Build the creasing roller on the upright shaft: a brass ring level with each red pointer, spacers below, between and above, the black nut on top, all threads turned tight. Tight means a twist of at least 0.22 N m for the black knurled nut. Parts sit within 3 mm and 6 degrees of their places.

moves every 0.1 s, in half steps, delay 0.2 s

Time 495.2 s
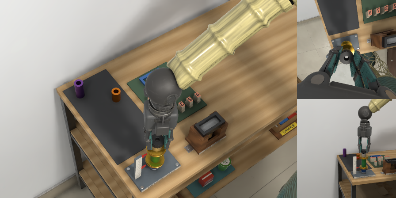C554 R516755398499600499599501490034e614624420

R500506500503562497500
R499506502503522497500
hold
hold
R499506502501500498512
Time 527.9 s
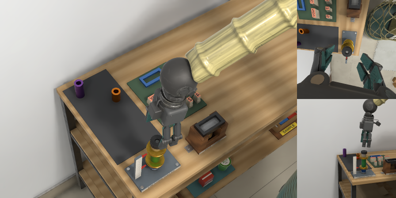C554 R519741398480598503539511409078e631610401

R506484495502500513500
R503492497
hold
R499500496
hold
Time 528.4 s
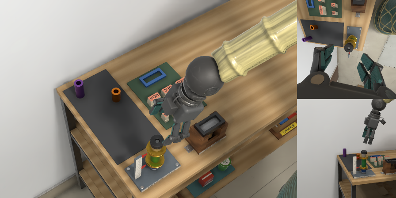C554 R521737398470595505538516409078e638607398

hold
hold
hold
hold
R499500496
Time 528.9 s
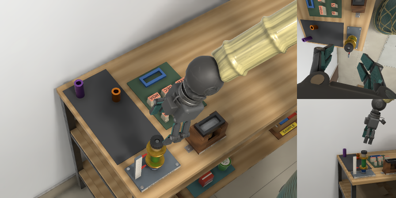C554 R521736398470595504538516409078e638607398

hold
hold
hold
hold
hold
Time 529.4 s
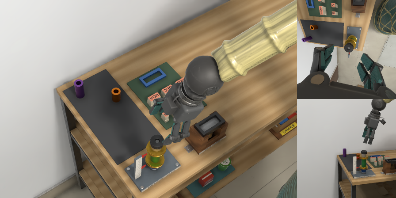C554 R521737398470595504538516409078e638607398

done
